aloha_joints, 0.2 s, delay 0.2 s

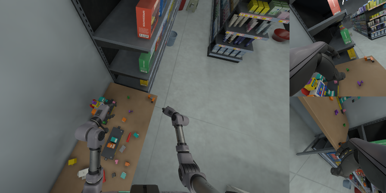R joints -2 1 83 35 -44 -94, 467 -221 73, 45 -21 -87, 40 92 -1, 42, tips 15 18 124, 23 75 125, 5 75 126, -11 40 66, -27 38 60. L joints -21 4 136 19 -59 0, 403 214 329, 30 -29 -91, -94 7 -33, 31, tips 15 -14 125, 23 -78 126, 5 -44 74, -11 -40 66, -27 -38 60. Torso joints 670. Base. Head 0 66. Camera 219 0 980, 41 0 -91, 0 -100 0
[-0.361, 0.065, 2.371, 0.340, -1.027, 0.008, 0.33, 0.015, -0.014, 0.125, 0.023, -0.078, 0.126, 0.005, -0.044, 0.074, -0.011, -0.040, 0.066, -0.027, -0.038, 0.060, -0.042, 0.016, 1.443, 0.605, -0.776, -1.633, 0.44, 0.015, 0.018, 0.124, 0.023, 0.075, 0.125, 0.005, 0.075, 0.126, -0.011, 0.040, 0.066, -0.027, 0.038, 0.060, 0.670, 0.000, 0.000, 0.000, 0.001, 1.153]

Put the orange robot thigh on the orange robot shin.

[-0.359, 0.060, 2.371, 0.336, -1.031, 0.004, 0.33, 0.015, -0.014, 0.125, 0.023, -0.078, 0.126, 0.005, -0.044, 0.074, -0.012, -0.040, 0.066, -0.027, -0.038, 0.060, -0.041, 0.018, 1.442, 0.610, -0.777, -1.635, 0.43, 0.015, 0.018, 0.124, 0.023, 0.075, 0.125, 0.005, 0.075, 0.125, -0.011, 0.040, 0.066, -0.027, 0.038, 0.060, 0.670, -0.005, -0.062, 0.245, 0.001, 1.153]
